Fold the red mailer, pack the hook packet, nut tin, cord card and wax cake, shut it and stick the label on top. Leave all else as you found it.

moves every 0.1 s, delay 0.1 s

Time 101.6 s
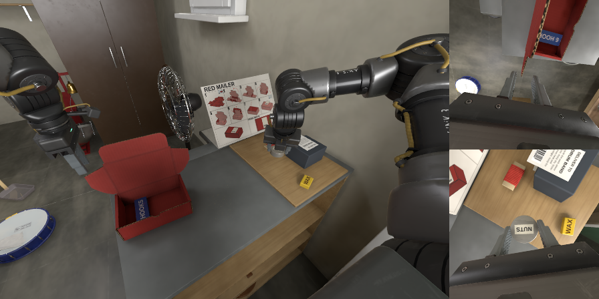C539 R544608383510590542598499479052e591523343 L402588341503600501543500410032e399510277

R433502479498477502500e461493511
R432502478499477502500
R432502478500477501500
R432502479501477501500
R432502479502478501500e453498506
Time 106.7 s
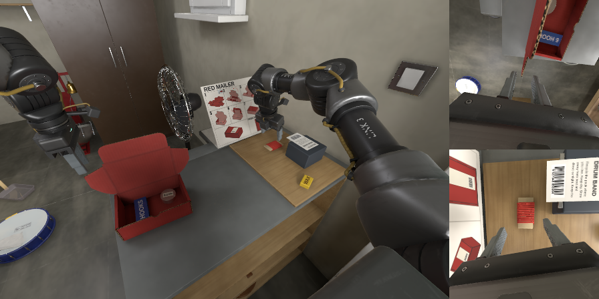C539 R557616426530592525565499424076e558539354 L402588341503600501543500410032e399510277

hold
hold
R499499500
hold
hold
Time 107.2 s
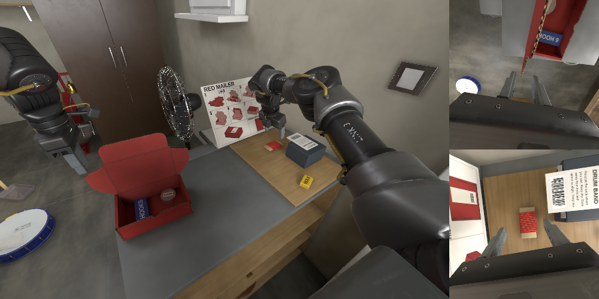C539 R559616428531592525563500422076e556541355 L402588342503600501543500410032e399510277

hold
hold
R501510496500505499500e496504500
R502521494500510499500
R502531495500508500500
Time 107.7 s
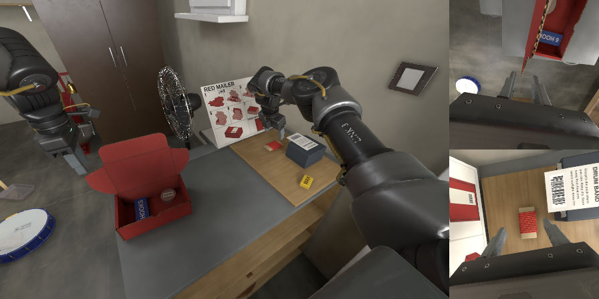C539 R559620427534591523558500418076e554543355 L402588342503600501543500410032e399510277

R500531499
R501527500
R500520499500500500500
R500513499
R499509500
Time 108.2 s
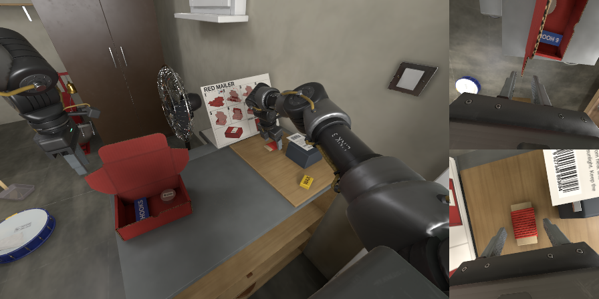C539 R559632427534591522555500417076e553551356 L402588341503600501543500410032e399510277

hold
R500502500
hold
R500500499500500500460
R500499500500500500460
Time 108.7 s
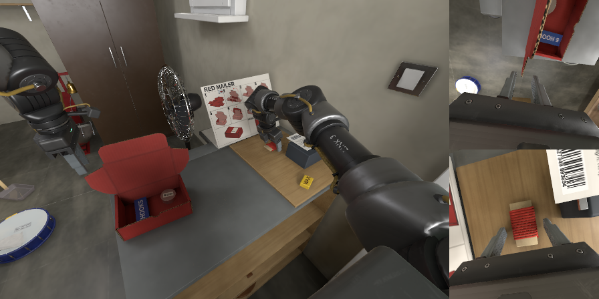C539 R559634427534591522555500417076e553552356 L402588341503600501543500410032e399510277

R500500500500500500460
R500500500500500500460
R500500499500500500460
R500500500500500500490
R500500500500500500490
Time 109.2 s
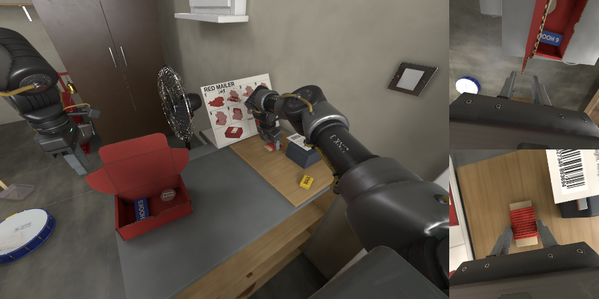C539 R559633427534591522555500417051e553552356 L402588341503600501543500410032e399510277

R500500500500500500490
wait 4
R500490500
R500478499
R500456498
R500438495
R500427494
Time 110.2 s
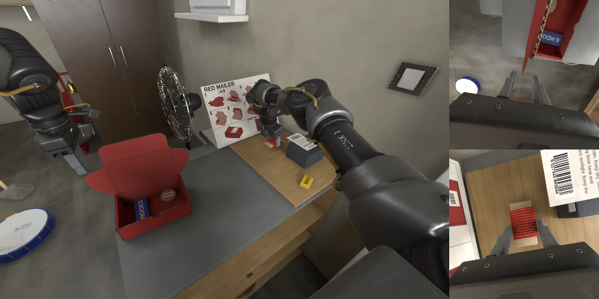C539 R559622426534591523555500417051e555542354 L402588341503600501543500410032e399510277

R499428492
R491437486499499500500e501456488
R481449477498496500500e506454485
R470476466497487501500e521463487
R461499459496479502500e529472487
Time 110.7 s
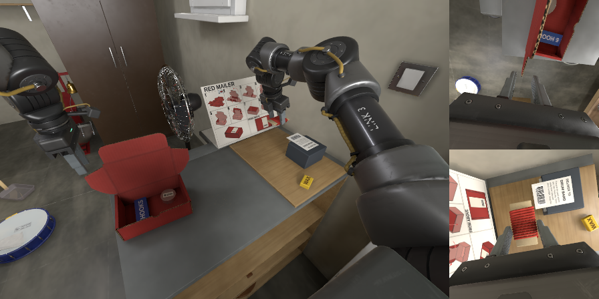C539 R556594421533592523557500418051e557524350 L402588341503600501543500410032e399510277

R455515453495473504500e529482490
R451520450494470504500e522489493
R449521449495469504500e516496496
R448520448497468503500e509499498
R447520447498468503500e502501500
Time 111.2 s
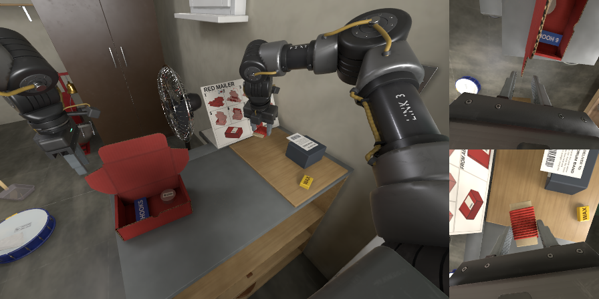C539 R534598399518594528587498450051e568515346 L402588341503600501543500410032e399510277

R448519448499468503500e495502502
R448519448501468502500e488506505
R446519448502468502500
R442516452503468502500
R438511458504468501500
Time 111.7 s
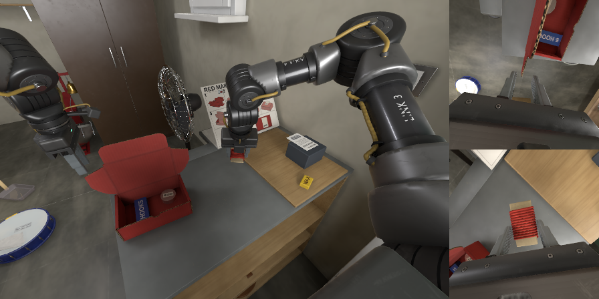C539 R509607374499594534600501502051e564517347 L402588341503600501543500410032e399510277

R434506463505472501500
R432503466505478501500e442498495
R431501468503487501500e435497489
R432500469e432498484
R434501469e432502480
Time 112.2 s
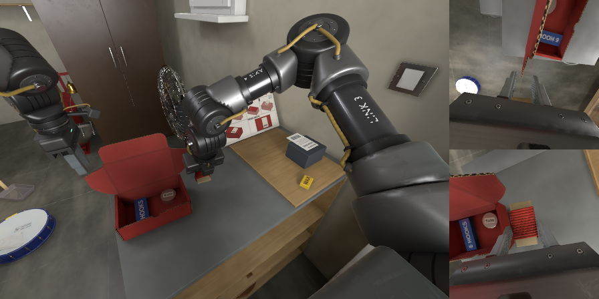C539 R474610354483592536590500543051e532517344 L402588341503600501543500410032e399510277

R434500470e434503476
R434501470e436506472
R434502469e439508468
R444516473
R456533479
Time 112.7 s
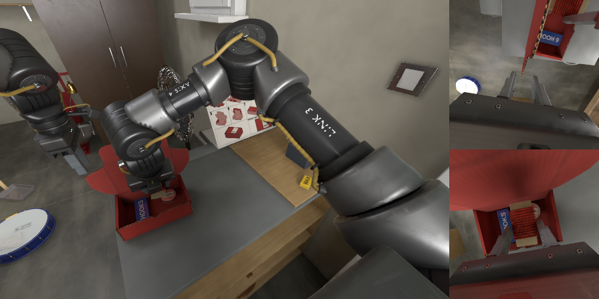C539 R441611340483592536590500543051e501521331 L402589341503600501543500410032e399510277

R475539489
R490532496
R499523500
R502519501
R501516500
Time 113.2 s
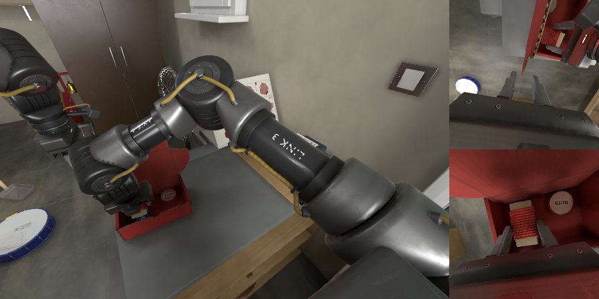C539 R432625335483592536590500543051e493531328 L402589341503600501543500410032e399510277

R500512500
R500508500
R501504500500499500510
hold
hold
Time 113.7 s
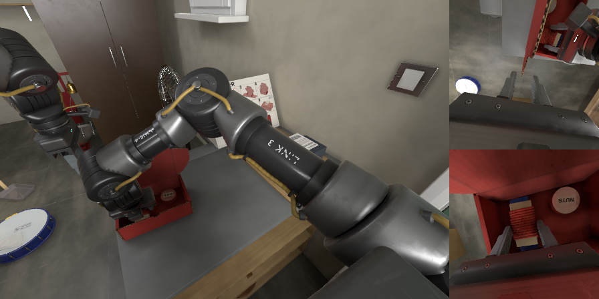C539 R432631335482592536590500544061e493536329 L402588341503600501543500410032e399510277

hold
hold
hold
R500486500
R501470501
R504450502
